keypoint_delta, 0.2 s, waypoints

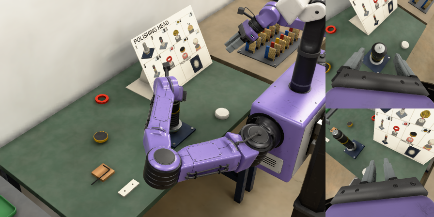R 282 958 1578, -71 71 -2, -3 0 100, 25. L 43 1004 1305, 11 69 72, 99 0 -16, 84. Base. Camera 1215, 1 63 78, 100 -1 0

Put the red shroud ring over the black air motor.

R500500500 L500500500 B510500506
